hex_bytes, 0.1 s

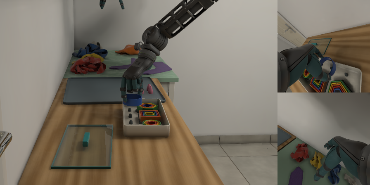R -146 98 2100, 0 100 -1, -99 -1 -11, 96, tips 15 -12 123, 21 106 124, 4 106 125, -13 107 122. L -14 365 1233, 1 100 1, 64 -1 77, 42, tips 15 -7 125, 15 -83 125, 7 -45 63, -10 -43 55. Base. Camera 447, 1 27 96, 100 -2 0

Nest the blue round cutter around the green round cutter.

8008008008008008000008008008008008008008008008008008008006ED77E80580080579BB82800800800800800800800800800800800800800800800
